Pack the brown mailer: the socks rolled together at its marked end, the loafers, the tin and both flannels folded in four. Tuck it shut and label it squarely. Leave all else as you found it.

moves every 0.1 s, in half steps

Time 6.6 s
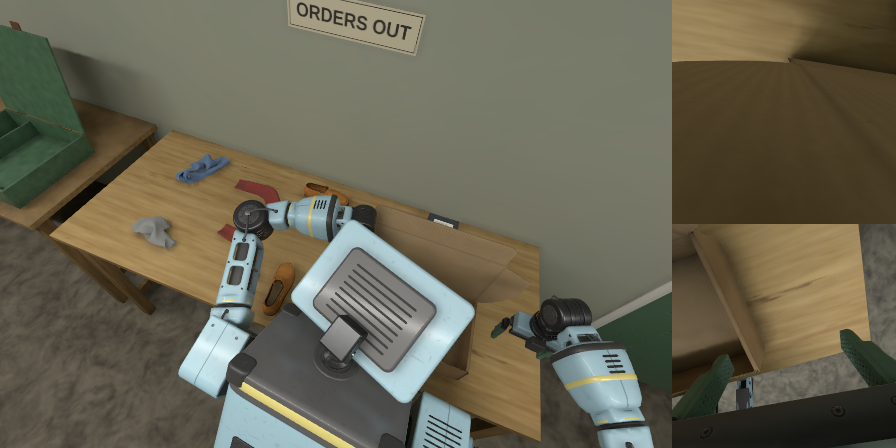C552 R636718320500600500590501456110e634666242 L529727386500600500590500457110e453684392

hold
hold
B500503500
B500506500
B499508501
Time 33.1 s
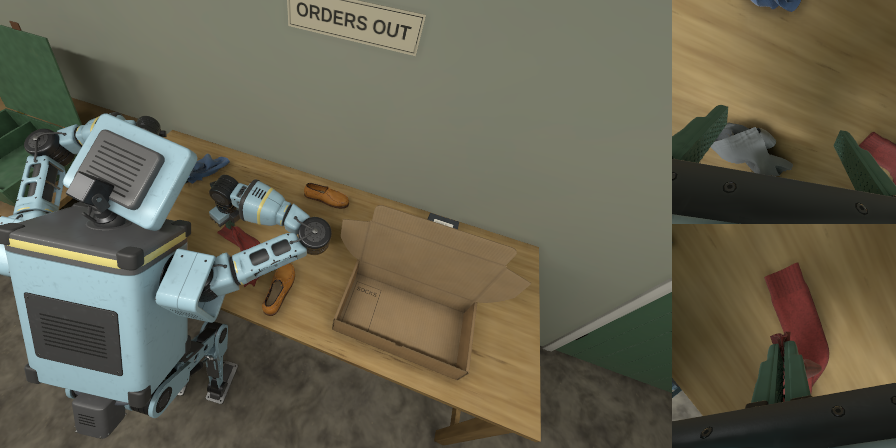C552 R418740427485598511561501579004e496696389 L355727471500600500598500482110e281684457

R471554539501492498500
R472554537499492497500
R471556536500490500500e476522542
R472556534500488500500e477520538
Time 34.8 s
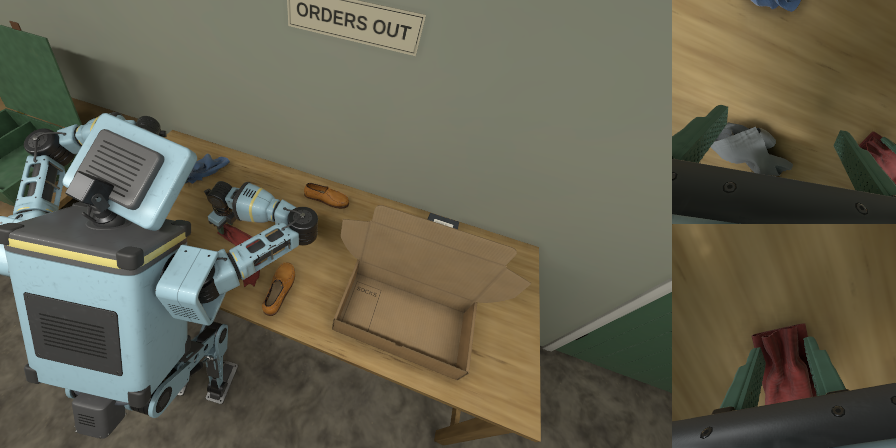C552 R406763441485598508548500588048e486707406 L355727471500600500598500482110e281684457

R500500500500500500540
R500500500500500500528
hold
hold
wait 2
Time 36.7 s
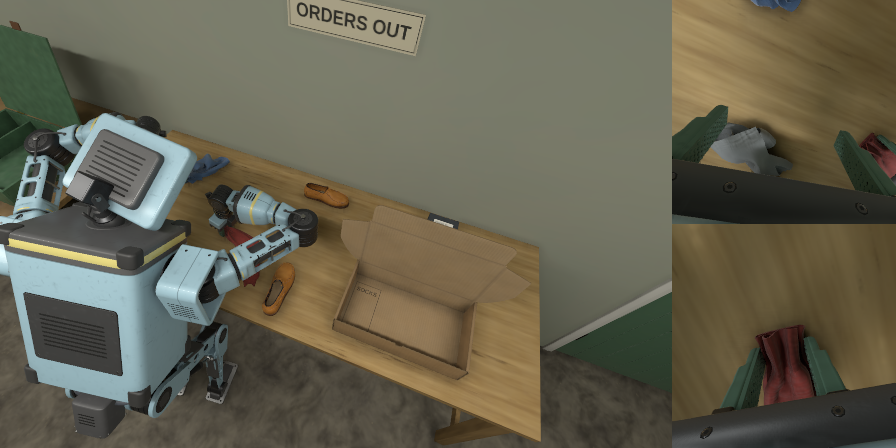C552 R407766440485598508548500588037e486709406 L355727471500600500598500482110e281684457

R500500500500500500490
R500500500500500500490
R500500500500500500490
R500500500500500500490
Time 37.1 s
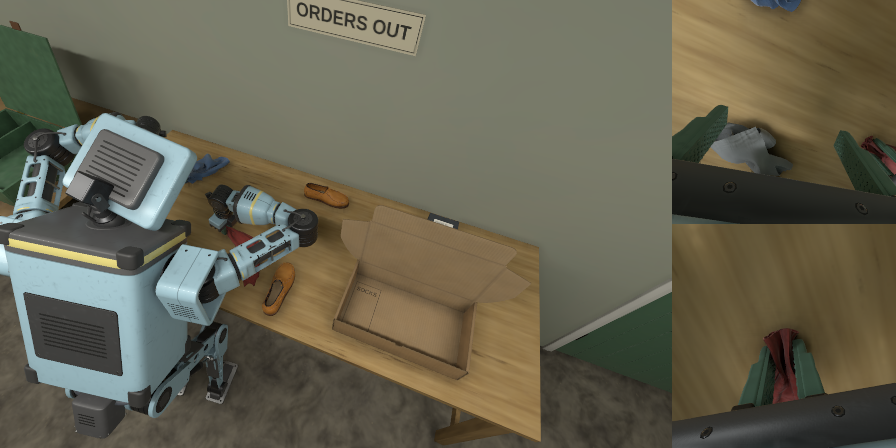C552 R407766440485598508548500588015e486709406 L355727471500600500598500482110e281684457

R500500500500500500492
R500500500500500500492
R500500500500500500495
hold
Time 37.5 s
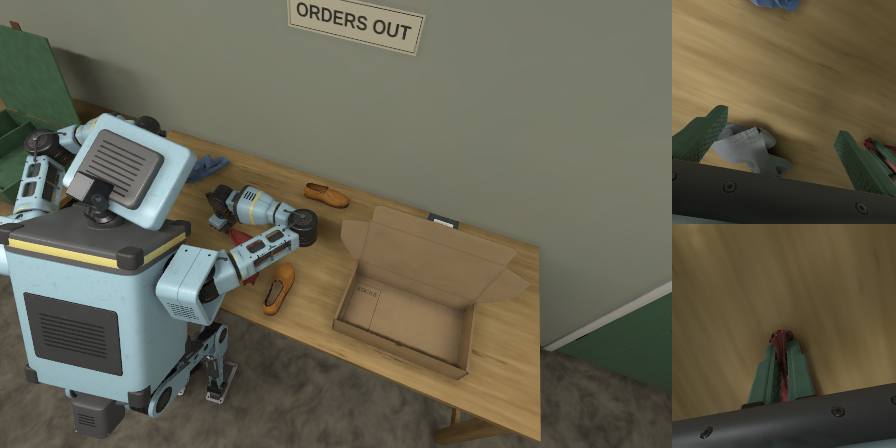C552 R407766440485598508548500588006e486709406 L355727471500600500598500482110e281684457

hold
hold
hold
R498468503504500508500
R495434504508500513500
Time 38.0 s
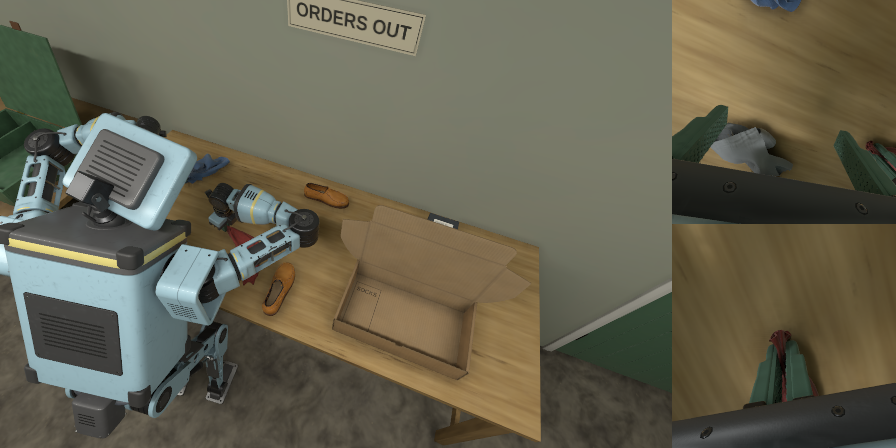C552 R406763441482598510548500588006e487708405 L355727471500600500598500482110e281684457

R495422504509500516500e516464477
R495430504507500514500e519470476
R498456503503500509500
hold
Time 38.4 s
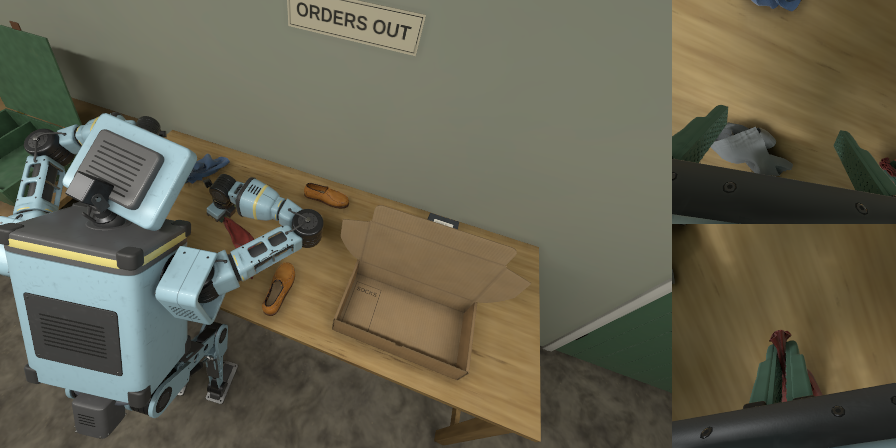C552 R405749441473595515548500588006e490703400 L355727471500600500598500482110e281684457

hold
hold
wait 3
R499488504503502502500 L500500500498494496460
R499476509505502506500 L501500503493488493500
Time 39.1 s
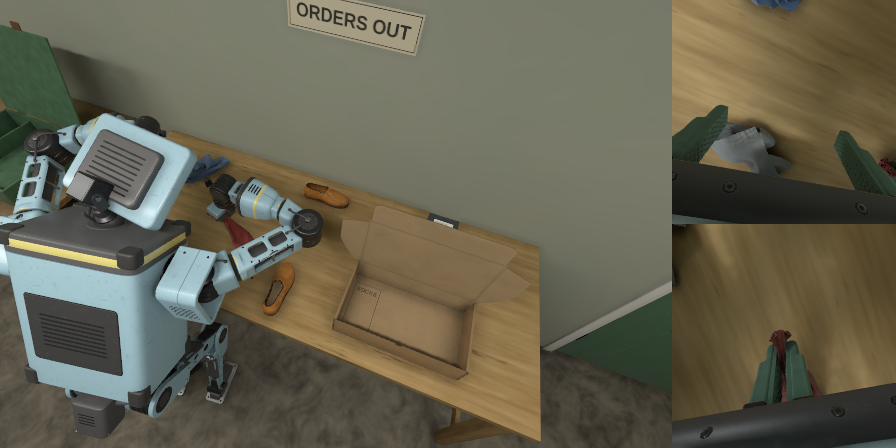C552 R405748442472595515549500587006e490702400 L355727471501600500599499484108e280684457

R499464512506504509500 L502498504488480489500
R500456514506506509500 L502498504487476487500
R497452515508508510500 L501500506487474484500
R496450517508508510500 L501500506487474484500
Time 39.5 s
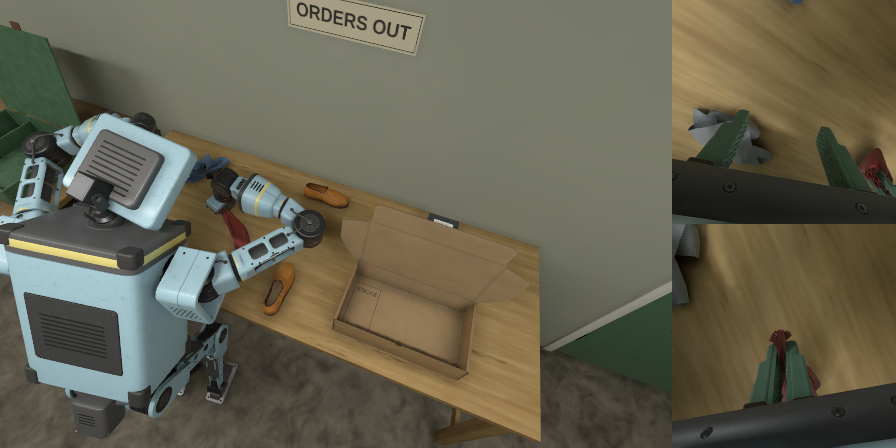C552 R405739445467592522552499585006e491700398 L356727472512599492599488501070e276687456

R498450518507508512500 L504498505486474485500
R500452517507506512500 L503498507486474485500
R500452517509506511500e505486489 L503498507487474484500
R498452518509508511500e504482491 L501496506487474484500
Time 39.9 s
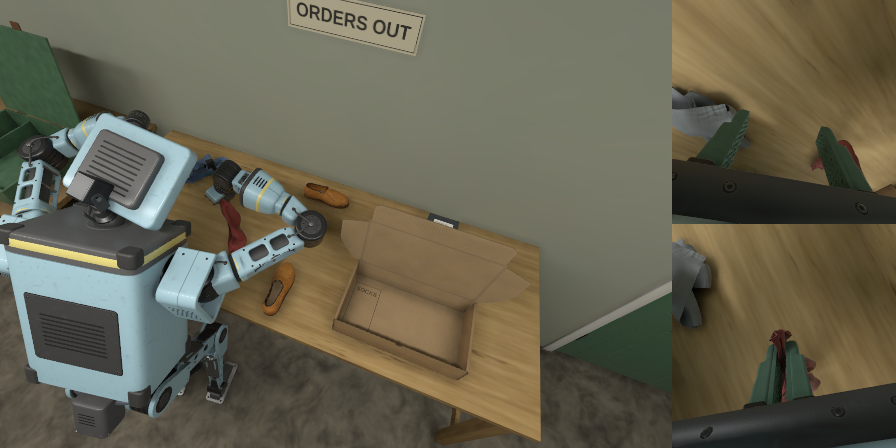C552 R405728449460587529557499582006e492698396 L356726474526595485595477523070e272691456

R496452519507508512500 L501496506486474485500
R495454521507508512500 L503498507486474485500
R494454523509508511500 L504498508487476487500
R495454525509508511500 L503496507488476485500
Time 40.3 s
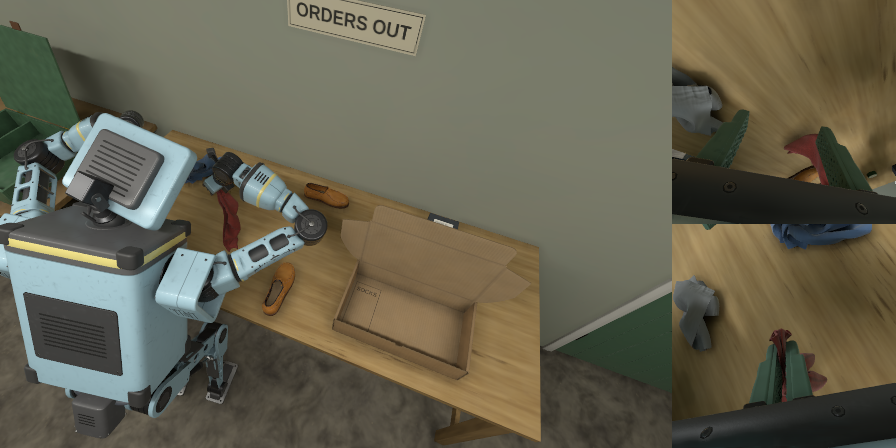C552 R404717454455582536562499579006e492695396 L357725475540590482585471543070e267694455

R495456525508508510500 L503496507487474484500
R494458527508508510500 L502498508486474485500
R493458529509510508500 L502496508486474485500
R494460530509514508500 L502496508487474484500
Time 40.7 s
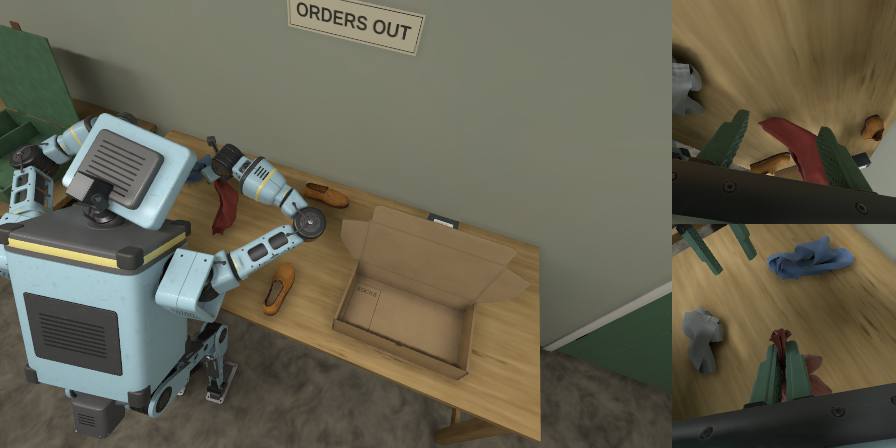C552 R403708460452576544567499574006e491693397 L357724477554582482571467562070e261698453

R493462532510514507500e492482509 L502496508487474484500
R492464533510514507500e492482509 L502496511486474485500
R492466533510514507500 L502496511486474485500e475510488
R491466535510514507500 L503496509487476484500e477506487
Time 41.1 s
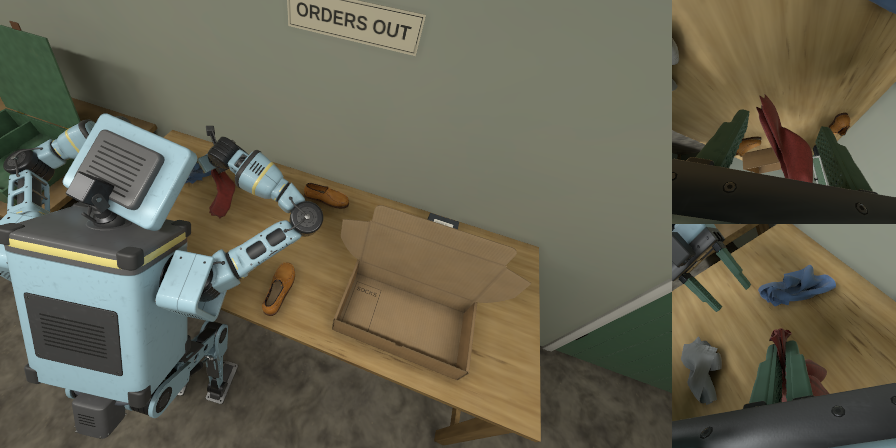C552 R401700467453570554574498567006e489690400 L358724479566574486553467578070e256701450

R490464537510516507500 L500494510487476484500
R490466537511516505500 L500496510488474485500
R490472539508514506500 L500500510486474485500
R490468539508514506500 L500494510486474485500
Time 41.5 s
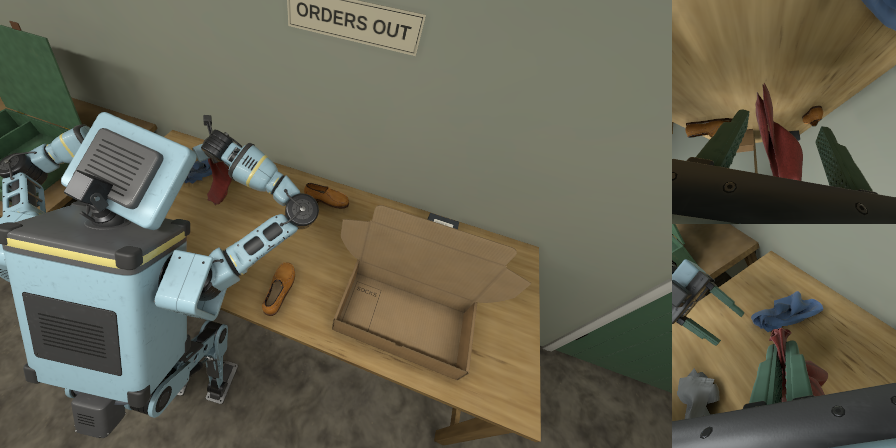C552 R399692475456563564581497558006e485686404 L358723481577564493532471590070e251703447

R490468539510514507500 L500496510487474484500
R489468538510514507500 L499494512487474484500
R489468538510514507500 L499496512486474485500
R490468539511516505500 L499496512487474487500
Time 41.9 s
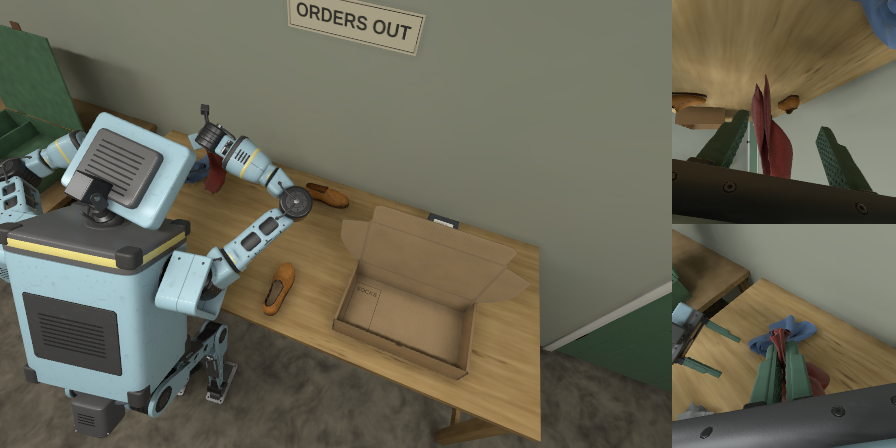C552 R396685484461556573587498549006e480683409 L358722484584554503510478597070e246705444

R490468539511514505500 L499496512488474485500
R489468538510514507500 L499496512487474484500
R490468537510514507500 L499496512486476485500
R491468538510514507500 L499496512486476485500
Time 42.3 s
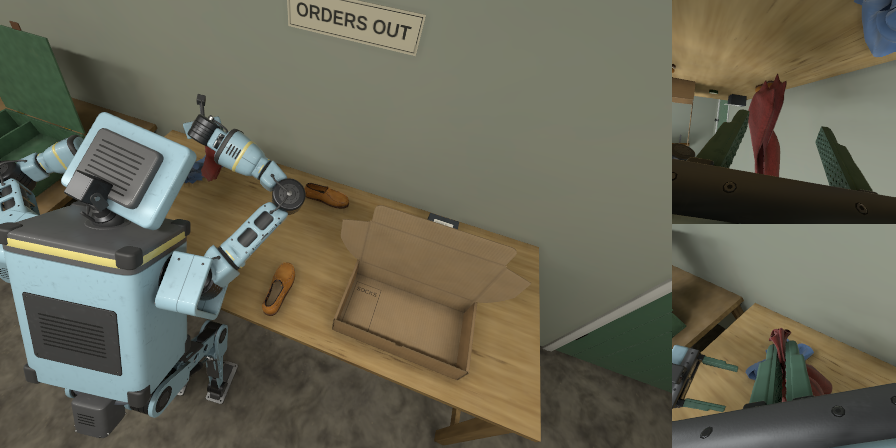C552 R394678492466549580592498540006e475681413 L358721486588545515489488599070e243706441

R491470535508514506500 L499496512488476485500e490490490
R491474530507512505500 L498496511489478488500
R494480523507510505500 L497496508492484490500
R496486517505508503500 L499500504495488494500
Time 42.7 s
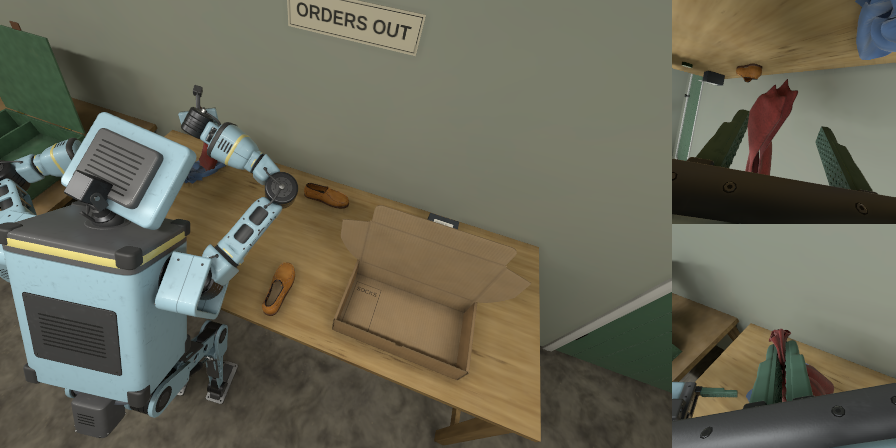C552 R392673499472543586595500531006e469679417 L358720488589538526473498596070e241704439

R499492509 L501500503
hold
R500500500
hold
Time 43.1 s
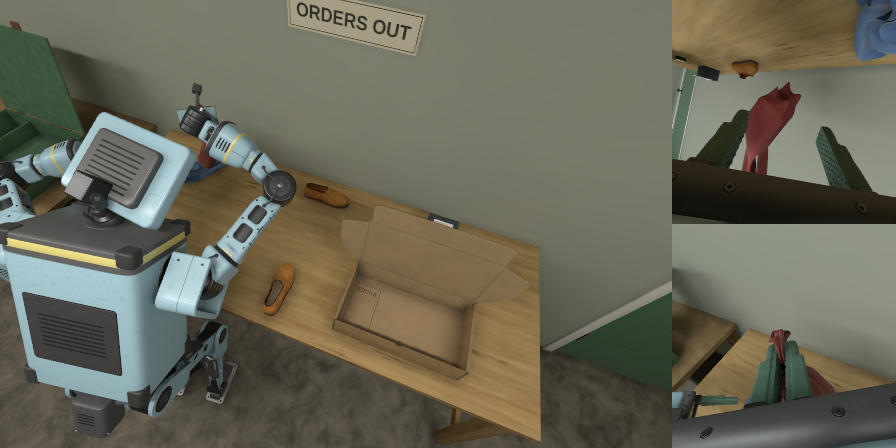C552 R391672500473542586596500530006e468678418 L358720489589538527470500596070e240704439

hold
hold
hold
hold
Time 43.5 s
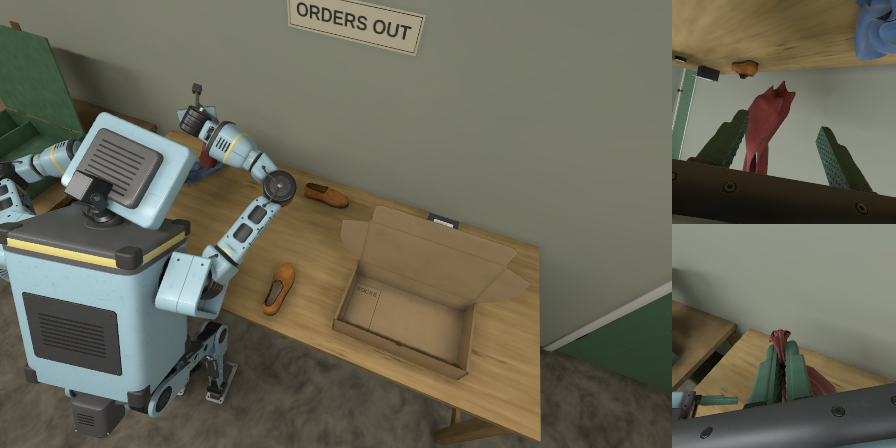C552 R391672500473542586595500530006e468678418 L358720489589538527470500596070e240704439

hold
hold
hold
hold
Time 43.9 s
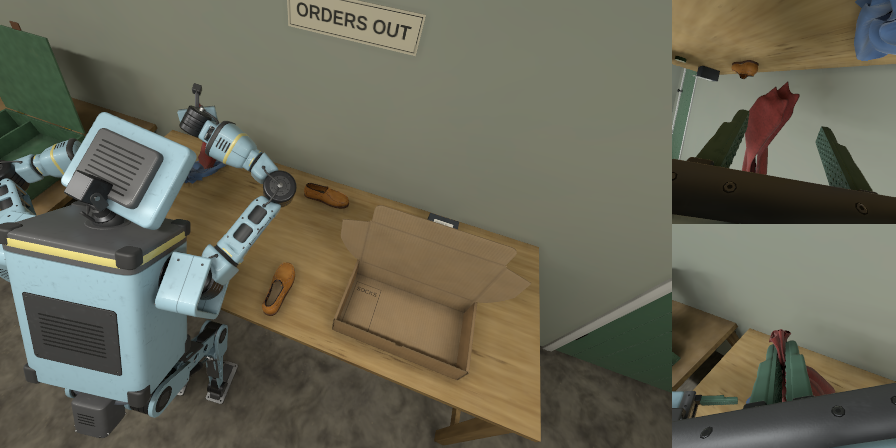C552 R391672500473542586595500530006e468678418 L358720489589538527470500596070e240704439

hold
hold
hold
hold
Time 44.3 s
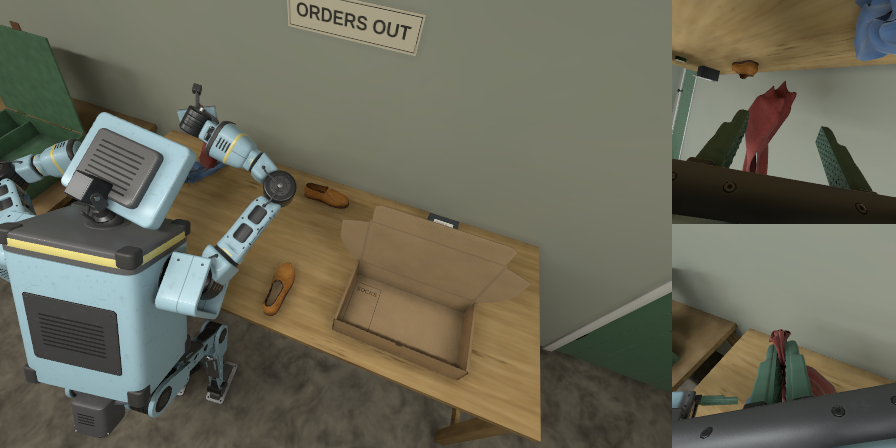C552 R391672500473542586595500530006e468678418 L358720489589538527470500596070e240704439

hold
hold
hold
hold
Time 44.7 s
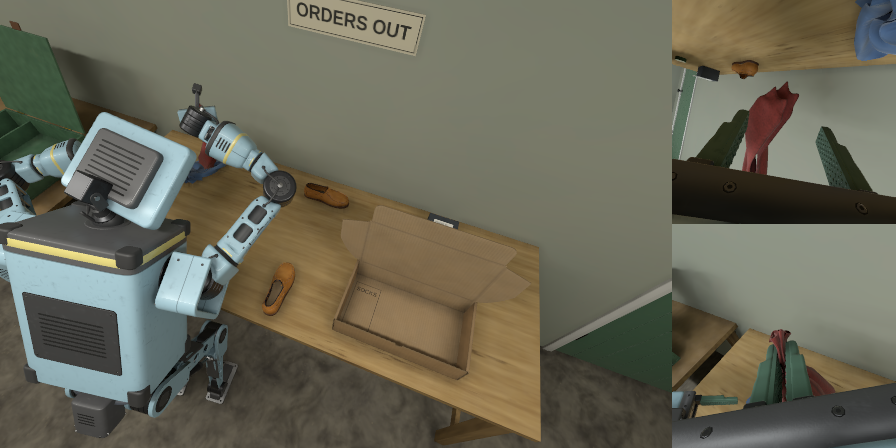C552 R391672500473542586595500530006e468678418 L358720489589538527470500596070e240704439

hold
hold
hold
L503500499498500499518
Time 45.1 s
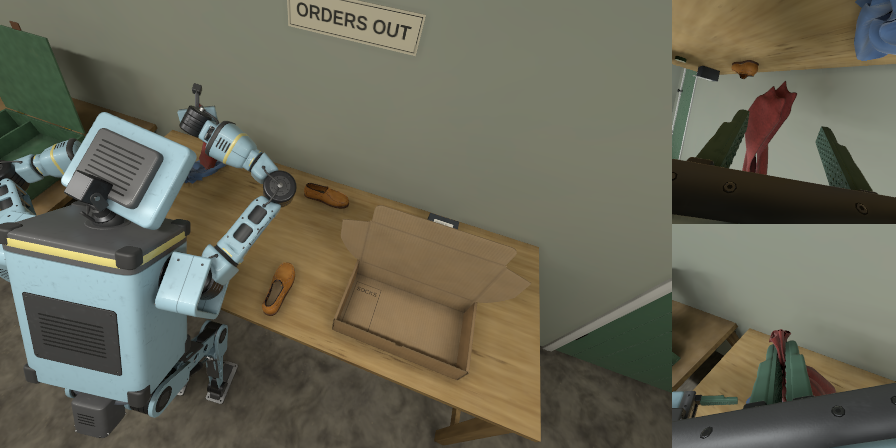C552 R391672500473542586595500530006e468678418 L358720489589538527470500596070e240704439

L513504502
L527508506e522466517
Re500500500 L538510509e531430521
L541510511e543420522
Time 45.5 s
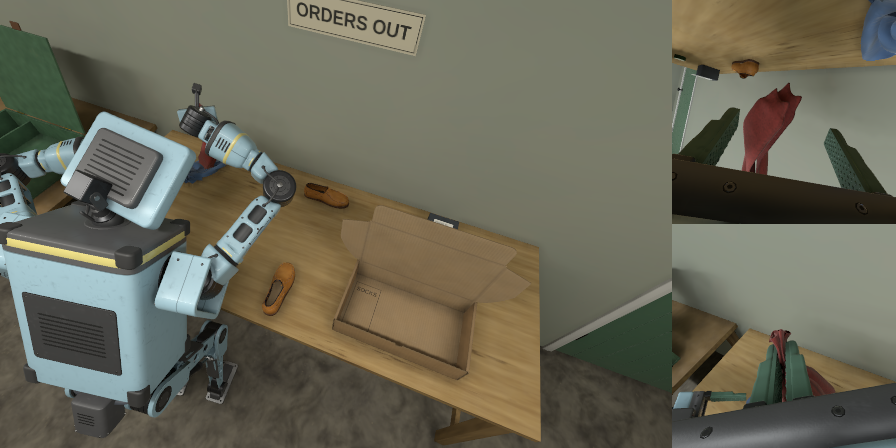C552 R391672500473542586596500530006e468678418 L362721490589537527471501596088e245697442

L544514510e547430523
L548514511502500501500e558440525
L551516513e565446525
L553516514
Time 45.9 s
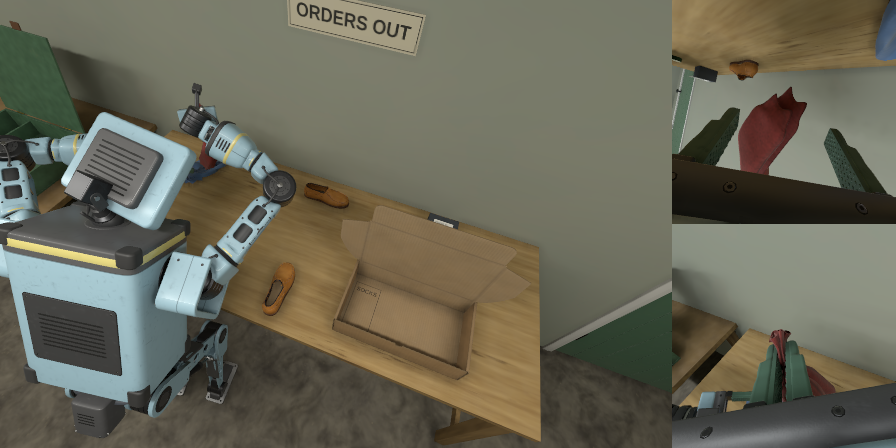C552 R391672500473542586596500530006e468678418 L374724492589537527471500596088e257683448

L554516513
L554518513
L550518515
L544518513
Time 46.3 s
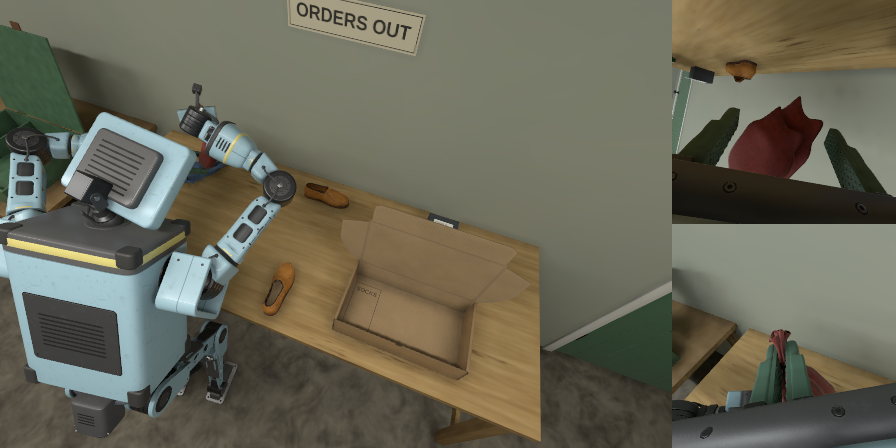C552 R391672500473543586595500530006e468678418 L386728496589538527471500596088e271681453

L537514510
L526510508e529506510
L515508506e515506506
L506504502e508502503
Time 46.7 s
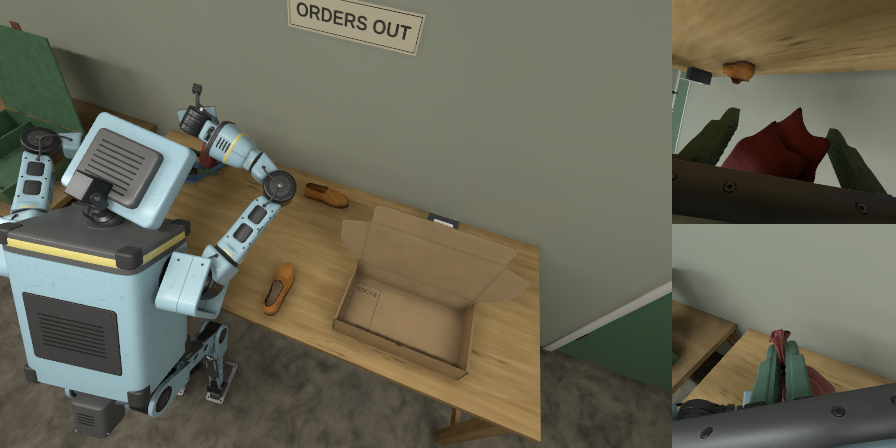C552 R391672500473542586595500530006e468678418 L392731498589538527471500596088e277682455

L502500501e500500500
hold
hold
hold
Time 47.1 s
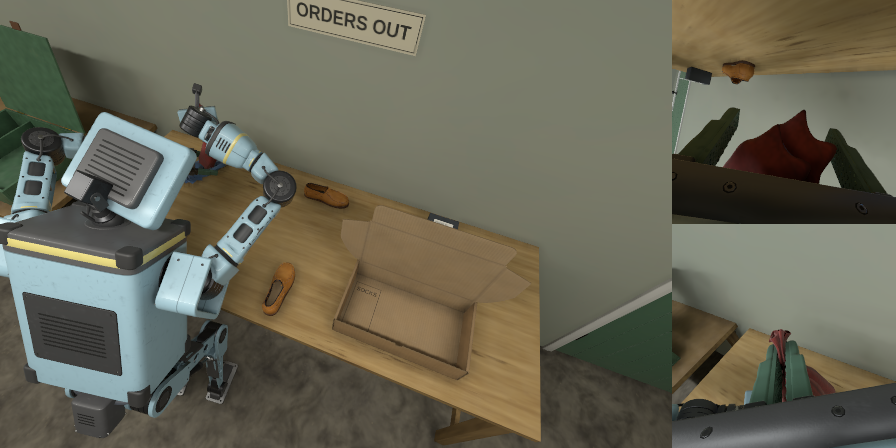C552 R391672500473542586595500530006e468678418 L392731498589537527471500596088e277682456

hold
hold
hold
L500500500500500500460
L500500500500500500460
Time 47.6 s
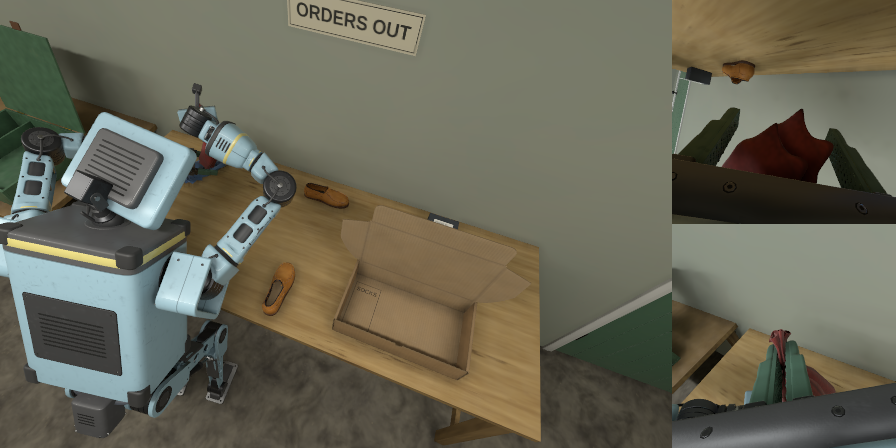C552 R391672500473542586595500530006e468678418 L392731498589538527471500596088e277682455

L500500500500500500460
L500500500500500500460
L500500500500500500460
L500500500500500500490
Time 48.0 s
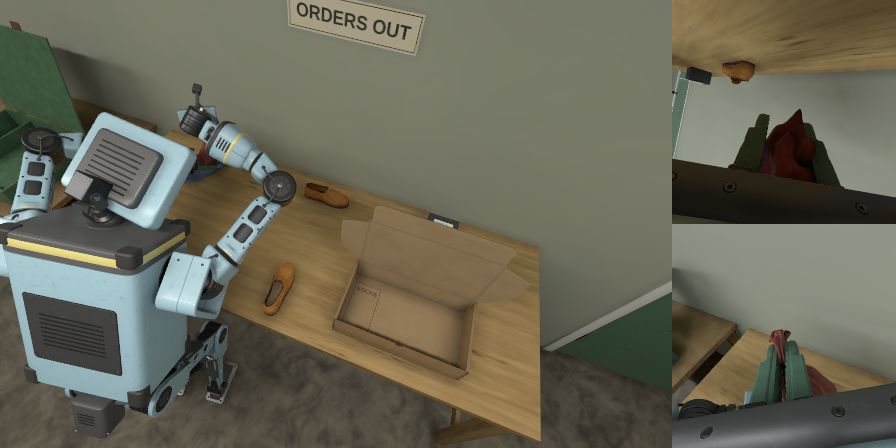C552 R391672500473542586595500530006e468678418 L392731498589538527471500596031e277682455

L500500500500500500490
L500500500500500500493
L500500500500500500474
hold
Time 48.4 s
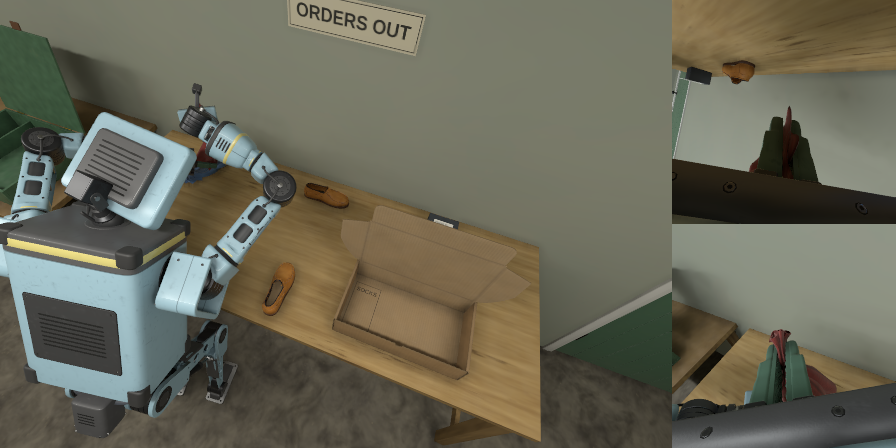C552 R391672500473542586595500530006e468678418 L392731498589538527471500596005e277682456

hold
hold
hold
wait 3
R503500499501500503500
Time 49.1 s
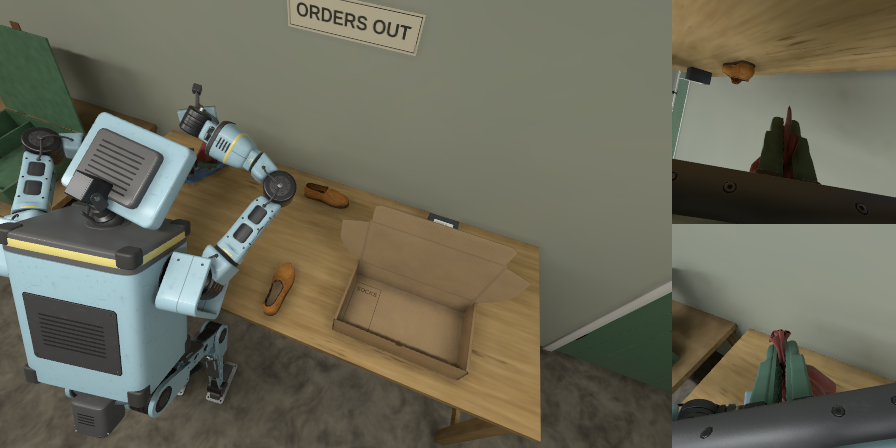C552 R391672500473542586595500530006e468678418 L392731498589538527471500596004e277682455

R513502502495500514500
R525504502492500526500
R530504501491500530500
R530502501490500532500
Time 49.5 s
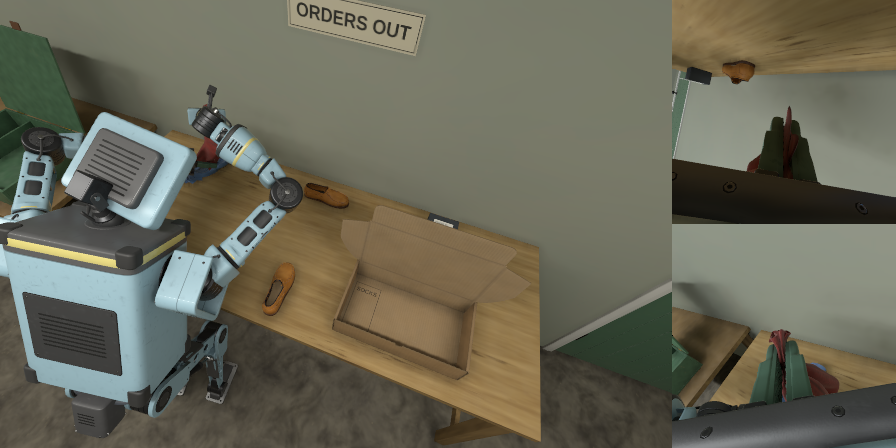C552 R397672501465541584594520529006e473683416 L392731498589538527471500596004e277682456

R528502502490500532500
R528502502491500530500
R518502502495500518500
hold
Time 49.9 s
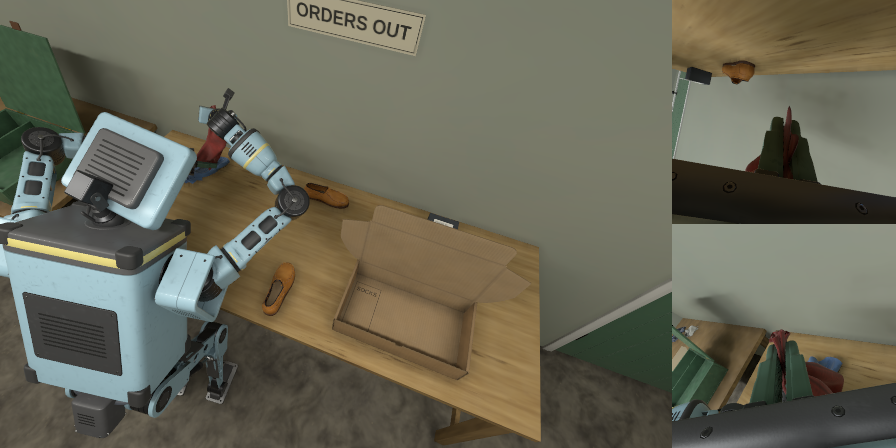C552 R402673501458539582588537528006e477688413 L392731498589538527471500596004e277682455

R498500499
hold
hold
hold
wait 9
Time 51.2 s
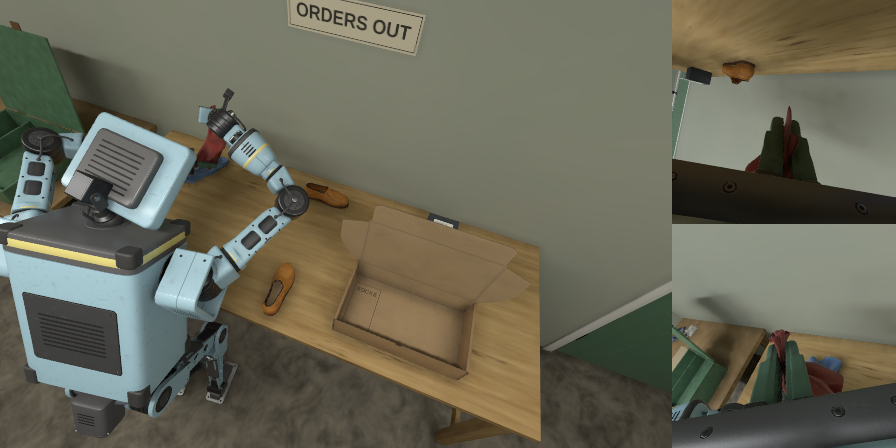C552 R401673501458539582589537528006e477688413 L392731498589538527471500596004e277682456

L500500500506502502500
L500500500535514509500
R503500499 L500500500564528519500e498498499
R504500498 L500502500578534524500e500500500
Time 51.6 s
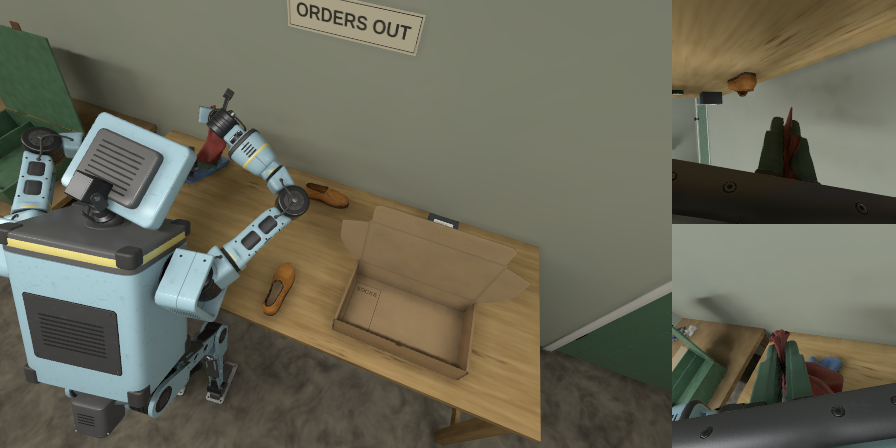C552 R402673501458539582589537528006e477688413 L392731498589537527482474595004e278681455

R502502497 L500500500581534524500e503496499
R502502497 L500500500581534524500
R501502498 L500500500580534525500e512478496
R501504498 L501500498580534525500
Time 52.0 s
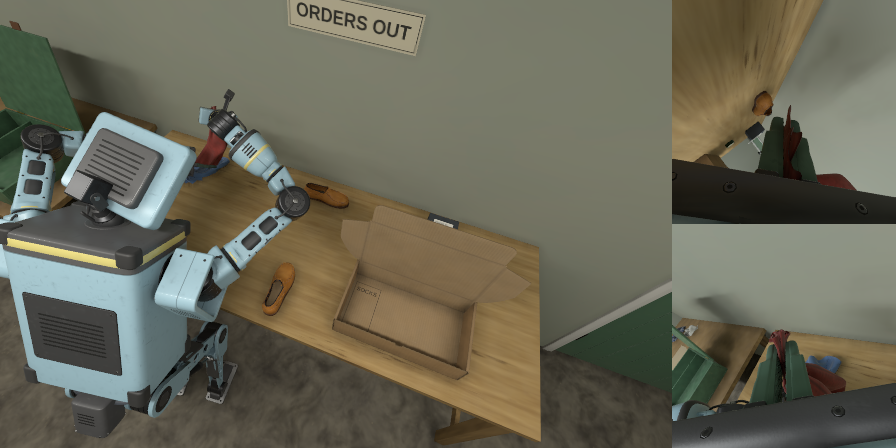C552 R402673500458539582589537528006e478689413 L392731498589537527517418555004e279679455

R501506498 L500500500580534525500
R501506498 L500500500580534525500e515480496
R499506497 L500500500581534524500e507490497
R498510496 L500502500581534524500e500500500
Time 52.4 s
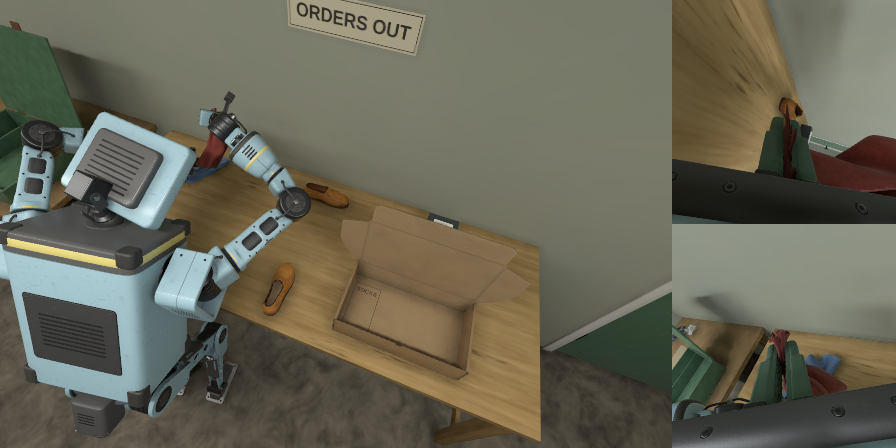C552 R402675500458539582589537528006e479689412 L392731498589537527541409492004e282674454

R498512496 L500502500581534524500e500500500
R497510498 L500500500580534525500e500500500
R497512498499500502500 L500500500581534526500e501496498
R496514495 L497500501582534525500e500500500
